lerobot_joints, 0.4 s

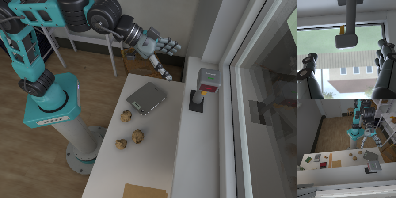R joints 28 14 77 -2 33 -89, 572 -282 546, 74 -36 -56, 44 90 1, 106, tips 0 -61 122, 19 60 123, 0 60 123, -19 60 123. Camera 409 -639 924, 14 53 -84, 97 -24 1
{"j1.pos": 28.1, "j2.pos": 14.2, "j3.pos": 76.8, "j4.pos": -2.4, "j5.pos": 33.3, "j6.pos": -89.3, "grip.pos": 100, "thumb_x.pos": 0.0, "thumb_y.pos": -61.0, "thumb_z.pos": 121.8, "index_x.pos": 19.3, "index_y.pos": 59.5, "index_z.pos": 123.2, "middle_x.pos": 0.0, "middle_y.pos": 60.1, "middle_z.pos": 123.3, "ring_x.pos": -19.3, "ring_y.pos": 59.8, "ring_z.pos": 123.2}

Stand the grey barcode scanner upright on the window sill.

{"done": true}
